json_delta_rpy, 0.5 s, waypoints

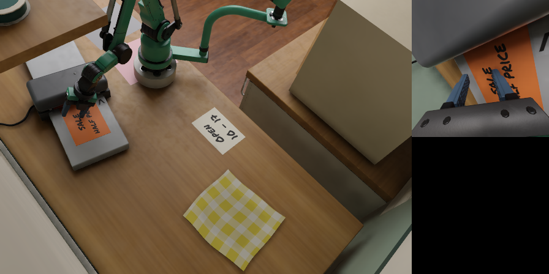R 240 -211 55, 14 -40 -90, -30 85 -43, 40. Camera 814 81 947, -52 10 -85, -4 99 14

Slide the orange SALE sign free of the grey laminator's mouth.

{"arm": {"position": {"x": 4.2, "y": 3.2, "z": -1.4}}}
